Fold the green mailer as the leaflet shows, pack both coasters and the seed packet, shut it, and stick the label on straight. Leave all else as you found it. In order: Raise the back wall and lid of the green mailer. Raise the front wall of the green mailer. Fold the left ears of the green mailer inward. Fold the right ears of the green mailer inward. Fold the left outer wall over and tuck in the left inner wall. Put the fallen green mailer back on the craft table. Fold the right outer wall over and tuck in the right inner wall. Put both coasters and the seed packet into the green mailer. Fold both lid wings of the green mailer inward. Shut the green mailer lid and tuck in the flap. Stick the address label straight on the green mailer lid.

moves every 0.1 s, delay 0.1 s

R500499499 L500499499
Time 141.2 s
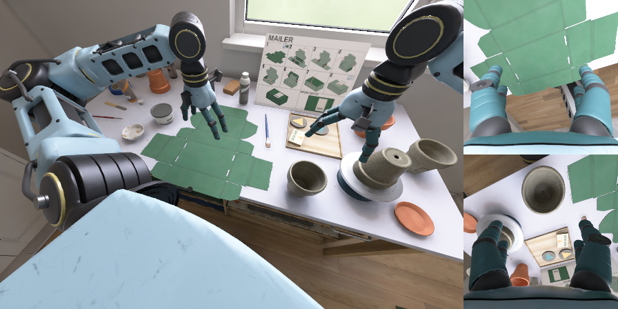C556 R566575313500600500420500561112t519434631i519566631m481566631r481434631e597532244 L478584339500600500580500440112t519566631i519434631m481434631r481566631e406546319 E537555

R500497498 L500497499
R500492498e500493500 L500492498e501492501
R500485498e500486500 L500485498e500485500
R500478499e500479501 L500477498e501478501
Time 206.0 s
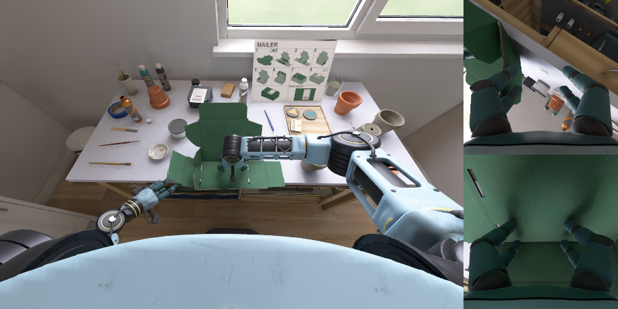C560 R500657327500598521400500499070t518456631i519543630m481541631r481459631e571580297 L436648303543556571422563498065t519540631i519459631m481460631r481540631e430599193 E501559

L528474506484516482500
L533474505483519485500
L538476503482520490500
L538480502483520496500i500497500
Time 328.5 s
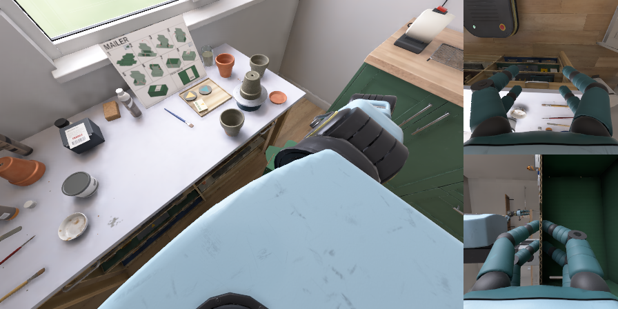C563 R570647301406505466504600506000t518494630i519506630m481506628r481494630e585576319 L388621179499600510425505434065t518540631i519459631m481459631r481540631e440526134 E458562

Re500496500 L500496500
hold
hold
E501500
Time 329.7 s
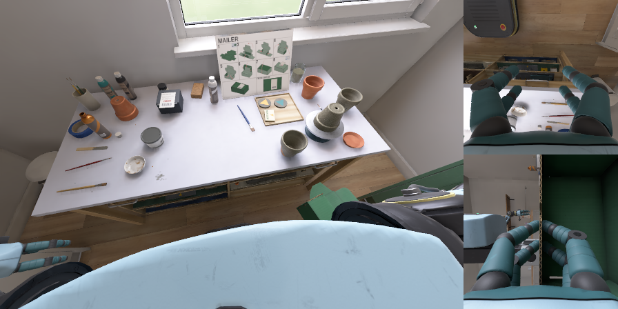C561 R596648245405505529506600502000t518494630i519506630m481506628r481494630e619578249 L378623255505600508401506492065t518540631i519459631m481459631r481540631e391528188 E495560

Rt500520488i500466469
Ri500465469
hold
Rr500531478
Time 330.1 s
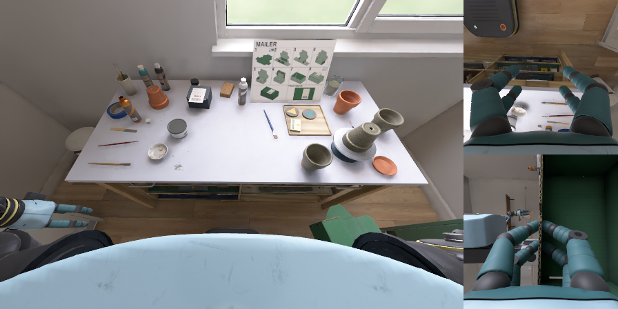C560 R597648235408505539507600502000t518494630i519506629m481506628r481494630e620578237 L380623267506600508400506502065t518540631i519459631m481459631r481540631e388528199 E501560

Ri500466470
hold
R500498501501500500500
R502487511506503500500
R504473522512506499500t500521488i500465471r500532478
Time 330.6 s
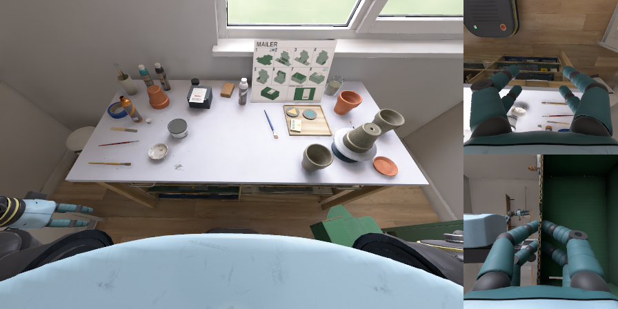C560 R597647236408504540506600504000t518494630i519506629m481506628r481493630e621577237 L380623268506600508400506502065t518540631i519459631m481459631r481540631e388528199 E501560

R506463530516508498500t500520488i500466471
R506460532518509498500t500521488i500465470
R503459532519508498500
R500457531519507499500
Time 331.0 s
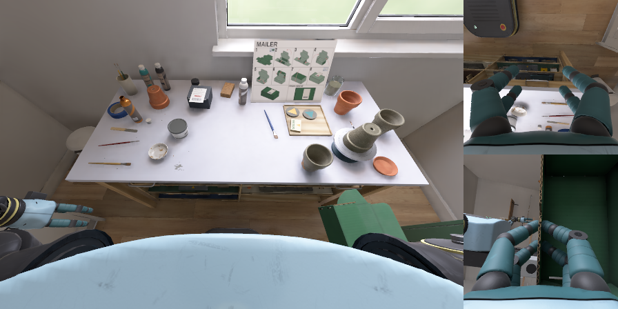C560 R599634247413498549511597524000t518494630i519506629m481506628r481493630e625563236 L380623268506600508400505502065t518540631i519459631m481459631r481540631e388528199 E501560

R497456531519507499500
R495457530520507499500
R492457530521506498500
R488458529521505498500
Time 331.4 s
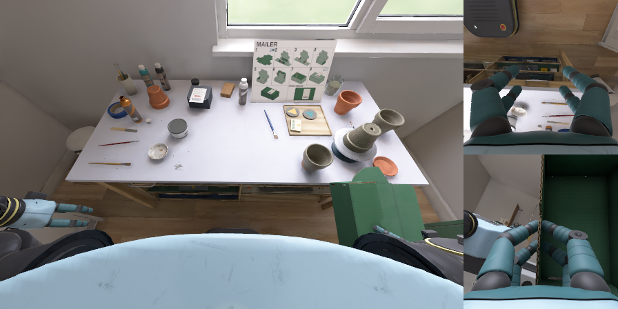C560 R597618258417487554515588545000t518494630i519506629m481506628r481493631e626551233 L380623268506600508400505502065t518540631i519459631m481459631r481540631e388528199 E501560

R486458528520505498500
R484459528520504498500
R481460528520504497500
R476463528520503496500
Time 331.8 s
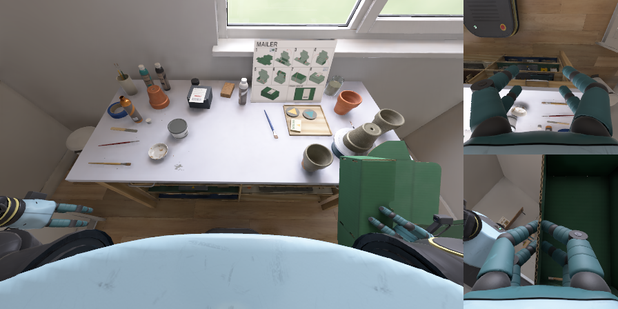C560 R591603269419476554521574564000t518494630i519506629m481506627r481493631e626541229 L380623268506600508400505502065t518540631i519459631m481459631r481540631e388528199 E501560

R473465528519503496500
R471466529519503496500i500465471r500533477e496488488
R469469529518503496500
R467472530517503496500
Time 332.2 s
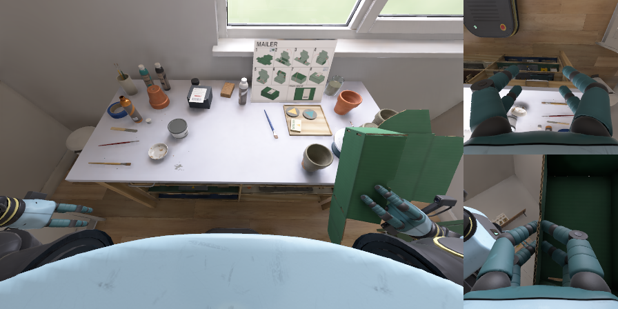C560 R581590279419468550527556579000t518494630i519506629m481506627r481493631e624536226 L380622267506600508400506502065t518540631i519459631m481459631r481540631e388528199 E501560

R465476531515503495500
R463479532513502495500
R462483532511502494500
R461485532510502494500
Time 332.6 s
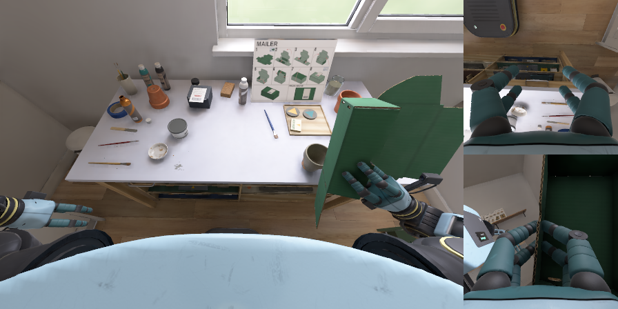C560 R568582291418465546532540586000t518494630i519506629m481506627r481493631e625537226 L380622267506600508400506502065t518540631i519459631m481459631r481540631e388527199 E501560

R460489532508502493500
R458492532507501492500 L500500501
R457496531505501491500 L503500511
R457498529504501491500 L505501523
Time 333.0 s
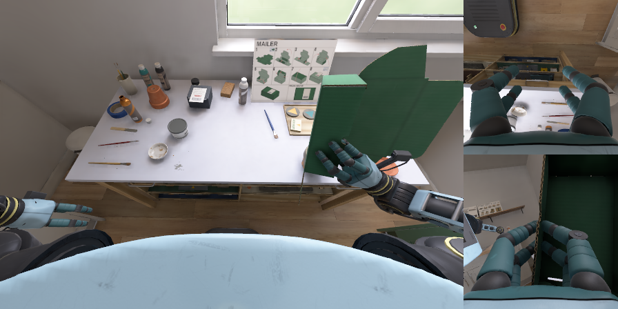C560 R553579302416468544535528589000t518494630i519506629m481506627r481493631e626544231 L381622269506600508400506502065t518540631i519459631m481459631r481540631e387528200 E501560

R456500528502501491500 L507502531501500500500
R455502527501500490500 L508503533
R454505525500499488500 L508502533501500499500
R454507522500499487500 L508502533501500499500
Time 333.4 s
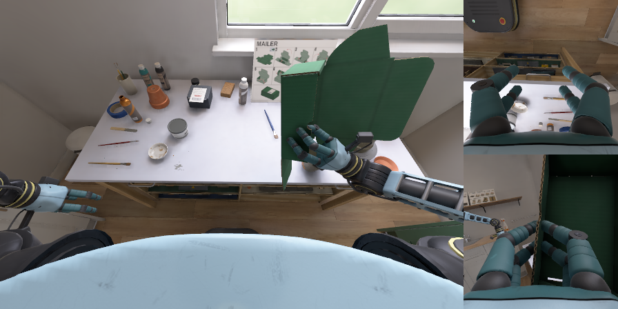C560 R536580312412477542538522590000t518494630i519506629m481505627r481493631e627552239 L383623280506599508400506502065t518540631i519459631m481459631r481540631e381531209 E501560

R453509519500499486500 L508502533
R452511517499498486500 L509502533502500500500
R452513514499497485500 L509502533
R452516510499497483500e487519537 L511502532
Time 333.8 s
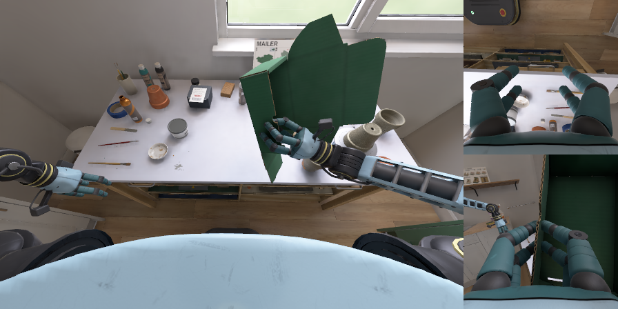C560 R519584319409492540538516591000t518494630i519506629m481505627r481493631e624562251 L386624292507599509400506502065t518540631i519459631m481459631r481540631e375536219 E501560

R453518506499497482500t500522488i500465473r500533476e485512540 L515502530502500500500e491517525
R455520503499496481500e483506542 L519502527
R457522500499495480500e480501544 L524502524503500501500
R459523497500495479500e477498544 L527502520503500502500
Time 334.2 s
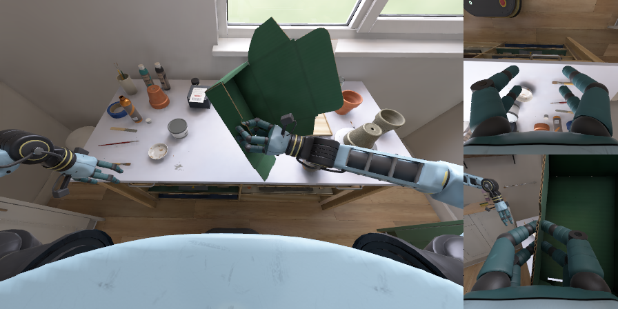C560 R502592321407513535536509593000t518494631i519506629m481505627r481493631e618566265 L393625303506599510400506502065t518540631i519459631m481459631r481540631e372542228 E501560

R463523494500495479500e476494542 L529502518503500503500
R468525489500493479500e476492538 L530502517
R475525487500493479500e477488534 L530502517502500502500
R480525486500493480500e477486531 L531502517502500502500
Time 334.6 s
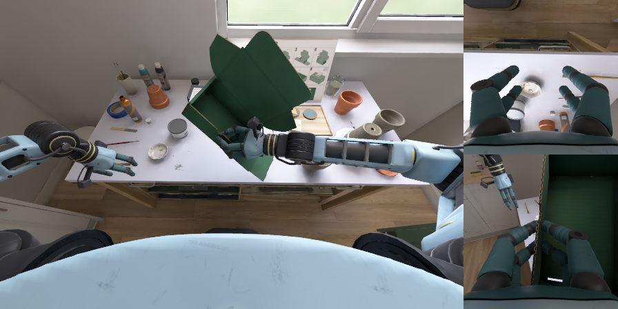C560 R490601318411536528530501595000t518494631i519506629m481505627r481493631e610564279 L403626310503599513400503502065t518540631i519459631m481459631r481540631e371547237 E501560

R485525485500493480500e476483529 L531501517502500502500
R490525484500493480500e476482526 L529501517502500502500
R497525483500492480500e480478522 L521501511
R504526482500492481500e481478518 L511500505
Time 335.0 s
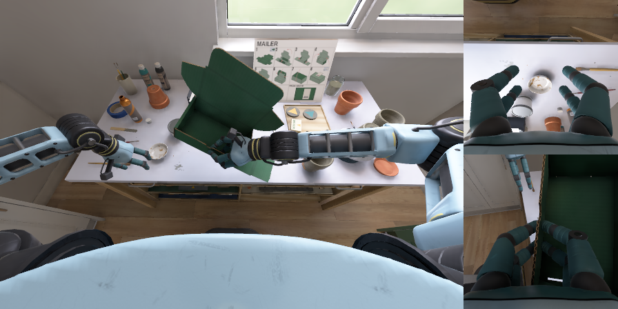C560 R486611312420556520521495598000t518494631i519506629m481505627r481493631e602558288 L413627316500599515400500502065t518540631i519459631m481459631r481540631e372552246 E501560

R511527482499491482500e484478514 L504500500501500500500
R516528481499491482500e487480511
R522528480498490482500
R526528480497490483500
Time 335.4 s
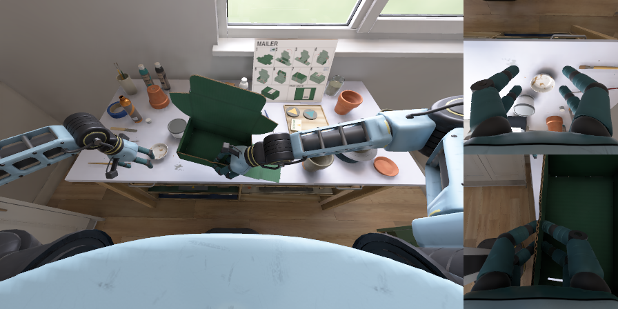C560 R491622306433573511508493599000t518494631i519506629m481505627r481493631e598551292 L414627316500599516400500502065t518540631i519459631m481459631r481540631e372552247 E501560

R520520485497493488500t500522487m500474482r500534475
hold
hold
L500499499
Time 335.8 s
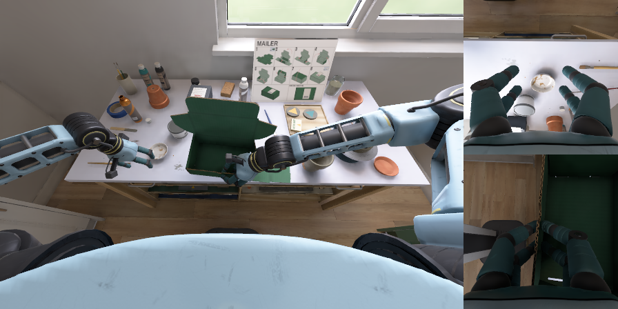C560 R496627302440580505502495600000t518494631i519506629m481506627r481493631e596548293 L414627316500599516400500502065t518540631i519459631m481459631r481540631e372552247 E501560

hold
hold
L501499499
hold
R501499498 L502498498
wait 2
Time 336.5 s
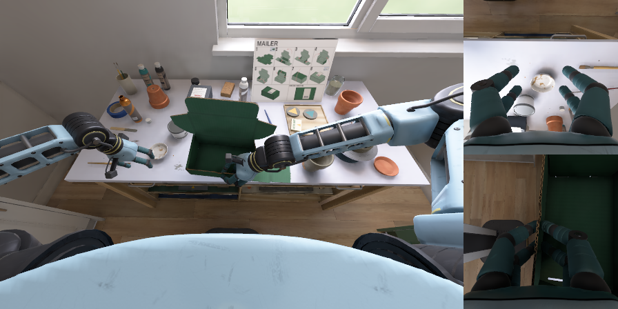C560 R496627302441580505502495600000t518494631i519506629m481506627r481493631e596548293 L414627316500599515400500502065t518540631i519459631m481459631r481540631e372552247 E501560

hold
R501507499499499500500
R501515499498498499500
R501520499497498499500
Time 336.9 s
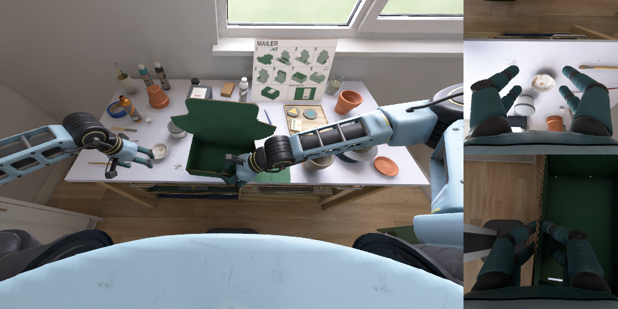C560 R496630302441580503500496600000t518494631i519506629m481506627r481493631e595548294 L414627316500599516400500502065t518540631i519459631m481459631r481540631e372552247 E501560

R501521499497498499500 L504500500
R501521499497497499500i500466474m500474483r500534474 L518500501501500501500
R501521500497497499500 L534501502
R502521500497498499500e494516502 L546502504501500502500
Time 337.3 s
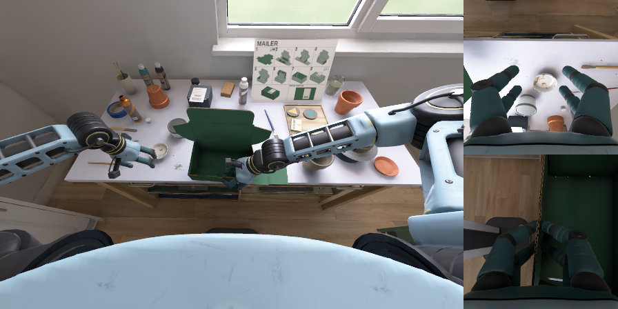C560 R496638302442581498497501600000t518494631i519506629m481506627r481493631e592551296 L419627317500599516400499501065t518540631i519459631m481459631r481540631e373554250 E501560

R502521500497498499500e496517501 L549502505
R502521499497498499500 L550502505501500502500
R501520499498498499500 L549502504
R501515499 L549502504501500501500
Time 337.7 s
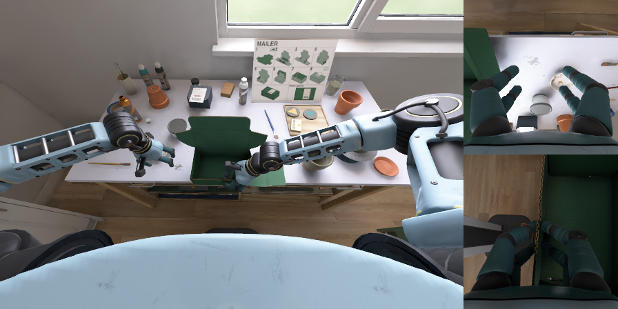C560 R496646302443582493494505600000t518494631i519506629m481506627r481493631e590557296 L437628319497599517400497501065t518540631i519459631m481459631r481540631e378562264 E501560

R501510499499499500500 L549502504501500501500
R501507499 L549502504502500502500e530517540
R501506499 L549502504
R501506499 L549502504501500502500
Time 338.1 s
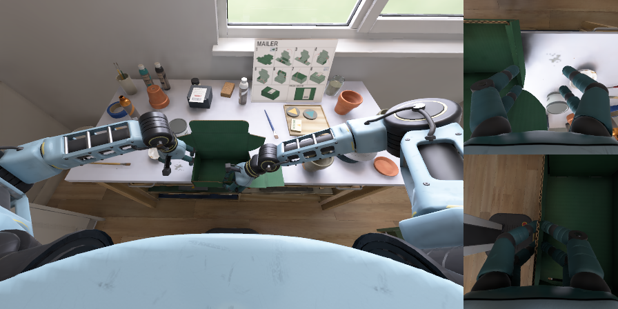C560 R496649302443582491493506600000t518494631i519506629m481506627r481493631e589559297 L454629321495598518400495501065t518540631i519459631m481459631r481540631e388569278 E501560

R501506499 L546501504501500501500
L532501502
R500501499 L515500500501501500500
hold
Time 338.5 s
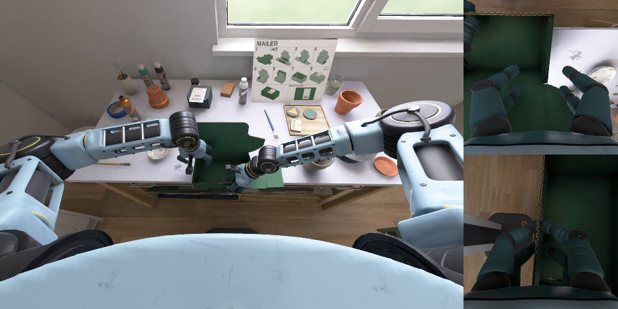C560 R496651302443582491493506600000t518494631i519506629m481506627r481493631e588560296 L466630322493598519400493501065t518540631i519459631m481459631r481540631e398573287 E501560

hold
hold
hold
hold
L500500500
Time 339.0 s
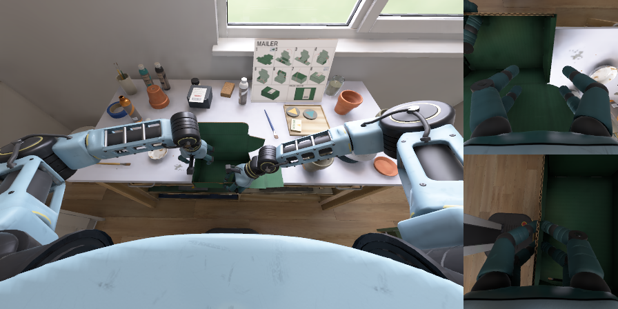C560 R496651302443582491493506600000t518494631i519506629m481506627r481493631e588560297 L467630322494598519400493502065t518540631i519459631m481459631r481540631e398573287 E501560

hold
hold
hold
L500511498
L500523498
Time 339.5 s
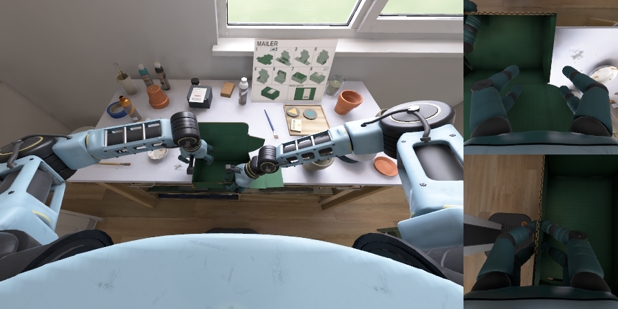C560 R496651302443582491493506600000t518494631i519506629m481506627r481493631e588560297 L467631322494598519400493502065t518540631i519459631m481459631r481540631e398573286 E501560

L500530498
L500531498
L500531498
Rt500523486i500467475r500534473 L500532498
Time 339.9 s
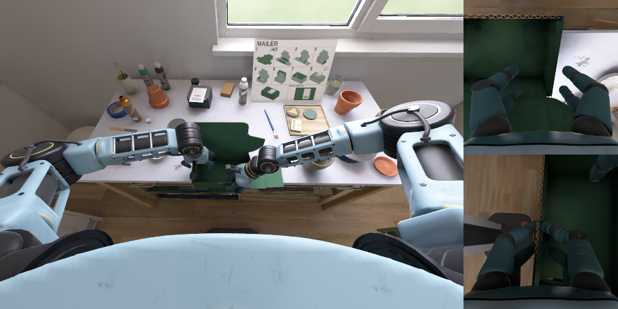C560 R496651302443582491493506600000t518494631i519506629m481506627r481493631e588560297 L466643322493598519400493502065t518540631i519459631m481459631r481540631e399578285 E501560

L500531498e505509498
Rt500518491i500473483m500480488r500528482 L500530497500499500500e505509499
Rt500506497i500490495m500493496r500510495 L500524498e505507499
Rt500499500i500501500m500501500r500499500 L500517499
